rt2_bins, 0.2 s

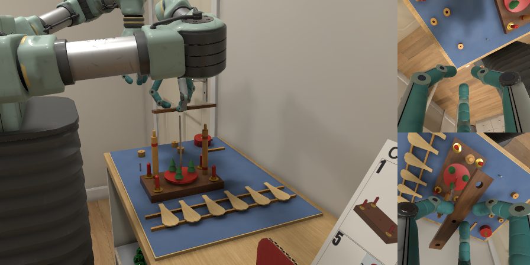R 458 -8 219, 0 0 -100, 0 100 0, 31, tips 0 -25 133, 19 13 132, -19 13 132. L 406 196 267, 0 0 -100, 0 -100 0, 28, tips 0 22 146, 19 -11 147, -19 -11 147. Base. Camera 179 -814 447, 37 87 -32, 92 -39 0

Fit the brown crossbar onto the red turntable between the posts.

0 126 126 128 131 128 128 204 128 128 128 128 128 128 128 128 128 128 128 128 128 128 128 204 128 128 128 128 128 128 128 128 128 128 128 128
